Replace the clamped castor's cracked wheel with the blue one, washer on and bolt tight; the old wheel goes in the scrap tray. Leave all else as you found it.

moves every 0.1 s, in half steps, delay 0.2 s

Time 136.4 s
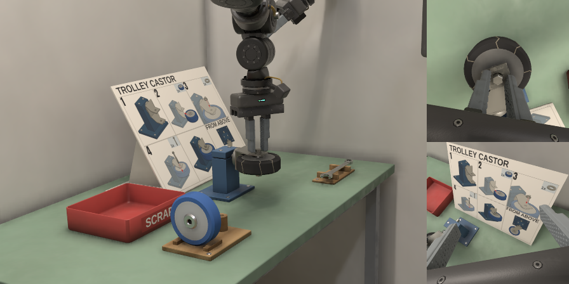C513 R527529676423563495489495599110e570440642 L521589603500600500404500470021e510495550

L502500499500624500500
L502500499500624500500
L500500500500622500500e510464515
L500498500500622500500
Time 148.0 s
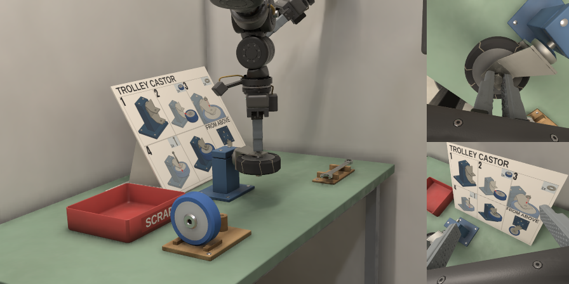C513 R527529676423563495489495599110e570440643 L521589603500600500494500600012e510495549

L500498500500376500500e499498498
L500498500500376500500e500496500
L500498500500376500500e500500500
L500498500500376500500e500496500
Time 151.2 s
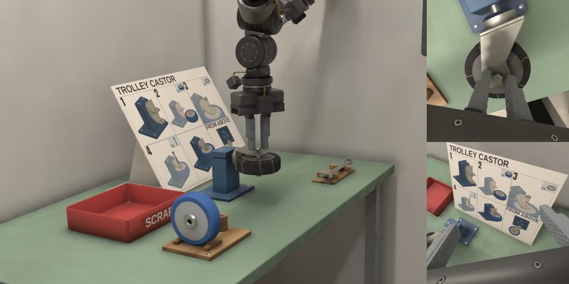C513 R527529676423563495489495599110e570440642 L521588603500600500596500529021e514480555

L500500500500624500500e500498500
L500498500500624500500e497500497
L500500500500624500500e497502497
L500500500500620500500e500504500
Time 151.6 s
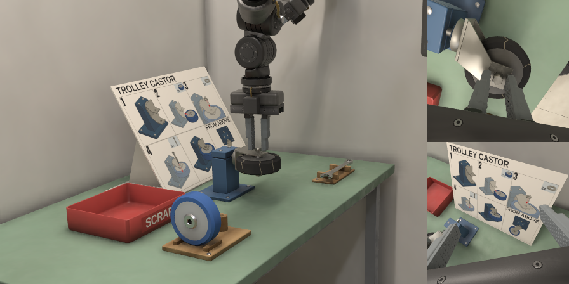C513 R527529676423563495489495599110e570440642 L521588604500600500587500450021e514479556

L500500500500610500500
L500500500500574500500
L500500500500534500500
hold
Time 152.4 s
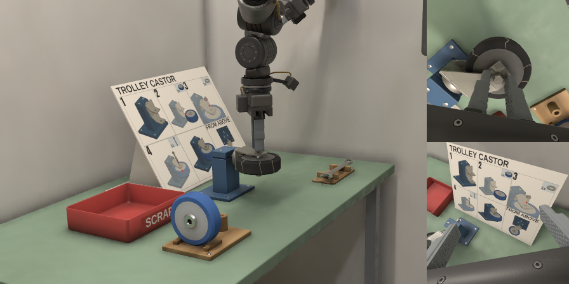C513 R527529676423563495489495599110e570440642 L521588604500600500511500401021e514479556

hold
hold
L500500500500454500500
L500500500500408500500
L500500500500376500500
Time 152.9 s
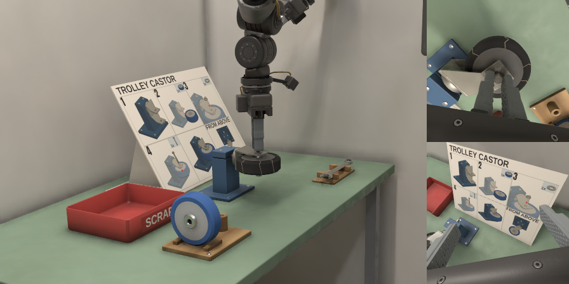C513 R527529676423563495489495599110e570440642 L521588603500600500512500401012e514479556

L500500500500374500500
L501500502500374500500
L501500502500374500500
L501500502500372500500
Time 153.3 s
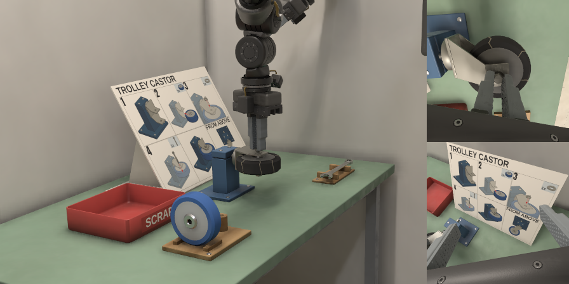C513 R527529676423563495489495599110e570440642 L521588603500600500572500431012e512484553

L501500502500374500500
L501500502501374502500
L500500500501374502500
L500500500501374502500e499512496
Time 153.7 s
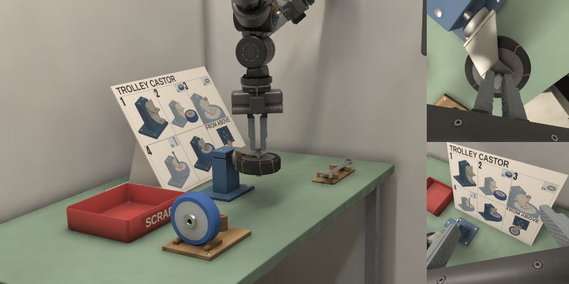C513 R527529676423563495489495599110e570440642 L521588603500600499600500507012e510491551

L500500500500374500500
L500500500500374500500e500496500
L500500500500372500500e500500500
L500500500500374500500e500490500
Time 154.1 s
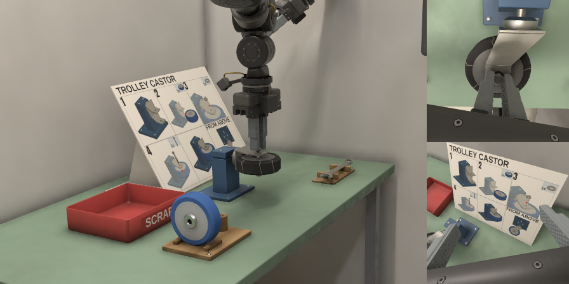C513 R527529676423563495489495599110e570440642 L521588603500600500563500578012e510495549

L500500500500374500500
L500500500500374500500e499500498
L500500500500372500500e500496500
L500500500500374500500e500496500
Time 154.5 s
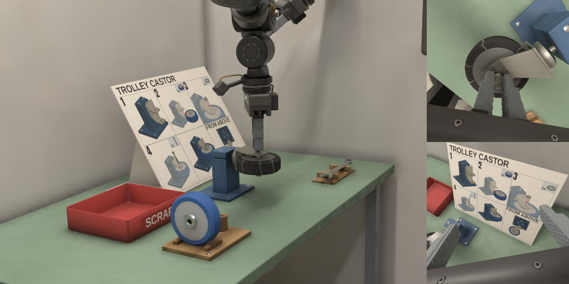C513 R527529676423563495489495599110e570440642 L521588603500600500485500599012e510495549

L500500500500374500500e500500500
L500500500500374500500e499504498
L500500500500374500500e500496500
L500500500500374500500e500498500
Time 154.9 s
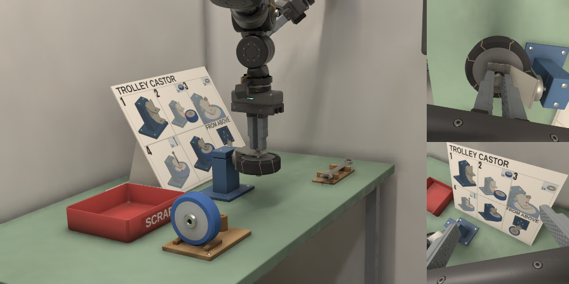C513 R527529676423563495489495599110e570439643 L521588603500600500416500555012e510495549

L500500500500382500500e501492502
L500498500500420500500
L500496500500464500500
L500494500
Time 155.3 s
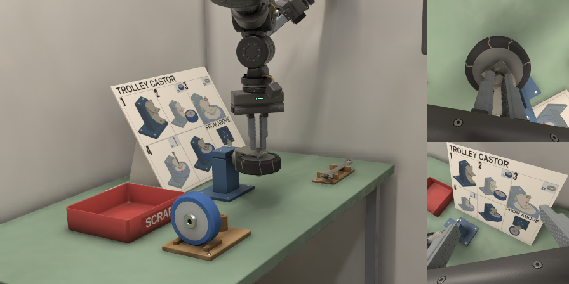C513 R527529676423563495489495599110e570439643 L521588603500600500403500476012e510494549

L500494500
hold
hold
hold
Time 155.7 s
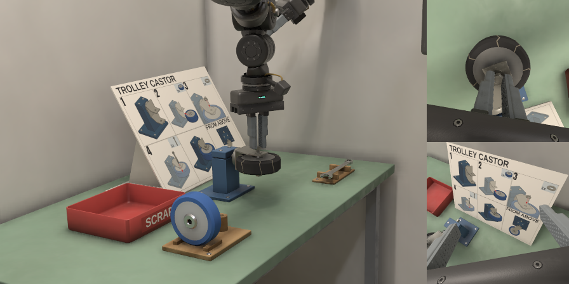C513 R527529676423563495489495599110e570439643 L521587603500600500408500461012e510494549

L500486500e500478504
L500470500e498460507
L500448500e497446499
L501436497e495448493
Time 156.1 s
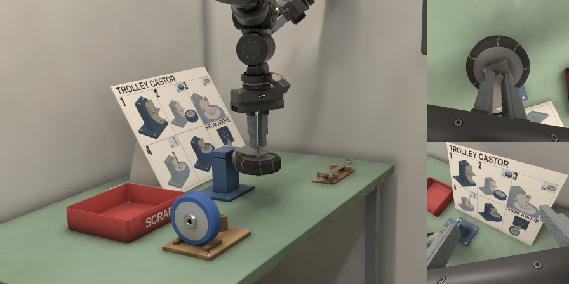C513 R527529676423563495489495599110e570439643 L521586604500600500408500461012e510493549

L499430496500504500500e497438493
L496436491500514500500e499432492
L490458476497538499500e496440484
L482476460499564498500
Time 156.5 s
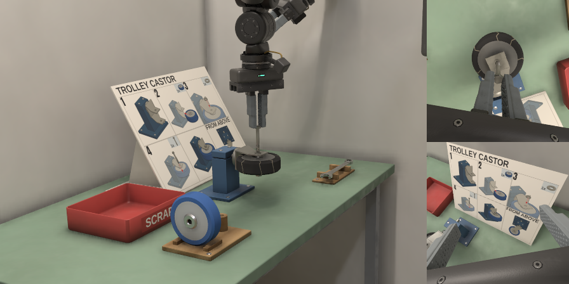C513 R527529676423563495489495599110e570440642 L521574603500600500407500463012e509482549

L473498442499590498500
L466508432500604500500
L466514425500614500500
L467514427500614500500
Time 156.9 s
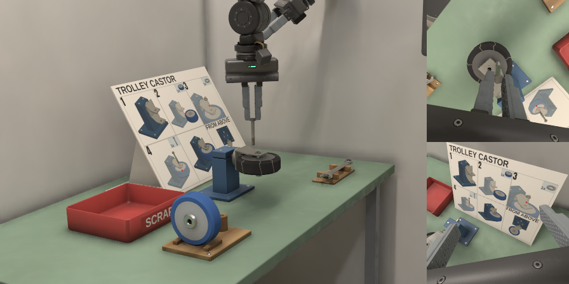C513 R527529676423563495489495599110e570440642 L517570595500600500400500507012e507473543

L467514427500614500500
L467518427500614500500
L467524427500616500500
L467532427500616500500
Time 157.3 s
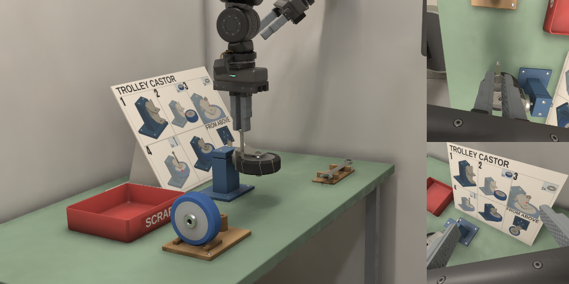C513 R527529676423563495489495599110e570440642 L511573583500600500425500566012e502470532

L467542427500616500500e480526439
L467550427500616500500e478548427
L468558431501612502500e479570425
L470560435501604502500e485568429
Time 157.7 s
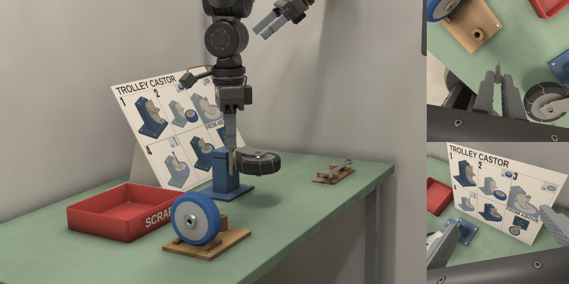C513 R527529676423563495489495599110e570440642 L504580567500600500501500600012e499471521

L477548447500582500500e492552447
L484534465500556500500e497538465
L492512486500530500500e497518482
L498504494
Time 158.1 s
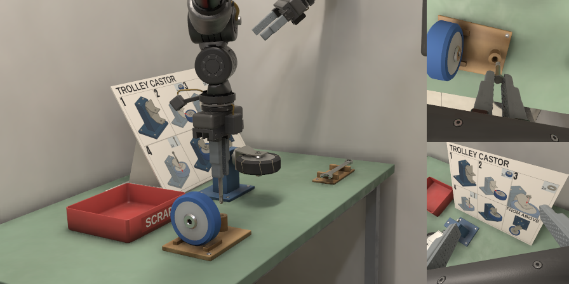C513 R527529676423563495489495599110e570440643 L499590556500600500559500581012e496483508

hold
hold
hold
L503504501
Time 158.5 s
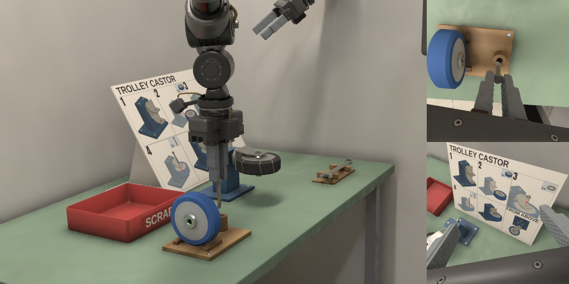C513 R527529676423563495489495599110e570440642 L498591555500600500566500575012e495485505

L504510500
L505518502
L505524502
L505528502
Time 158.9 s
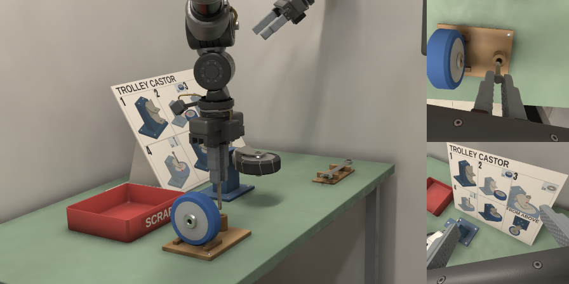C513 R527529676423563495489495599110e570440642 L498592555500600500566500575012e495486506

L503530501
L500532500
L500534500
L500528500
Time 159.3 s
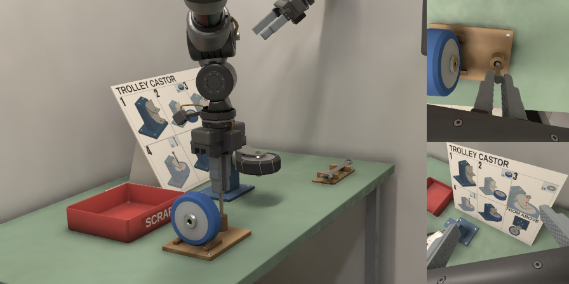C513 R527529676423563495489495599110e570439642 L499597555500600500566500575012e496490507

L502520499
hold
hold
hold
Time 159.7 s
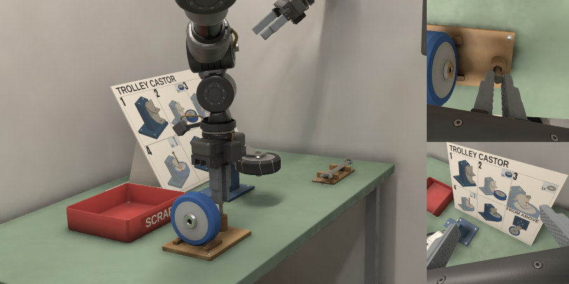C513 R527529676423563495489495599110e570439642 L499603555500600500566500575012e496494508

L500500500500500500515
hold
hold
hold
L502498499
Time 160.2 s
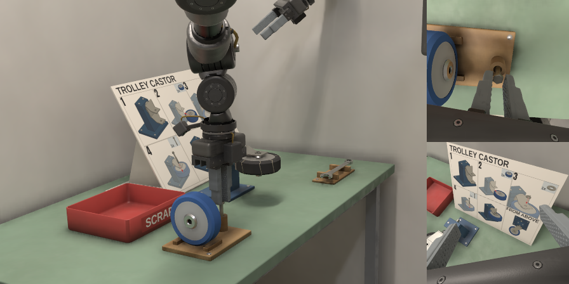C513 R527529676423563495489495599110e570440642 L499603555500600500566500575023e496494508

L502484499
L501466502
L502442506503504501500
L508428516507510502500
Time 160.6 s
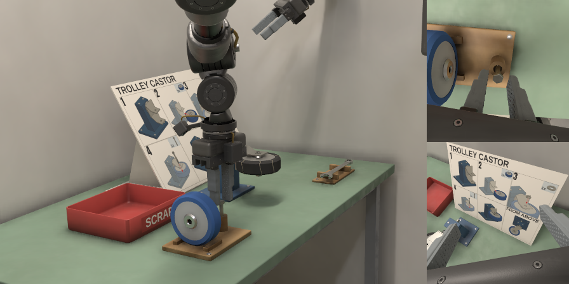C513 R527529676423563495489495599110e570440642 L499602555500600500566500575027e496494508

L522428539518524502500
L535438566527540502540e499466486
L546452589537554507540e500482494
L554464603543562511540e499498498
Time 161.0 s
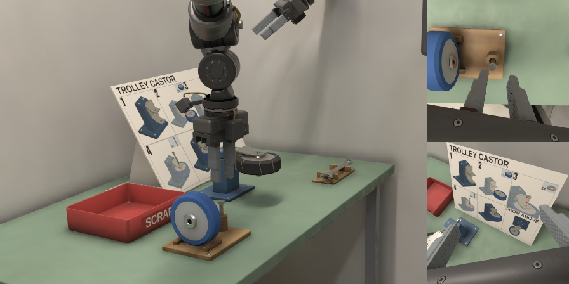C513 R527529676423563495489495599110e570440643 L501590558499600505571497570027e495486505

Re501500502 L557478606546562514540e499518498
L557492606546562518540
L552506600544556524540
L548520589539550523539
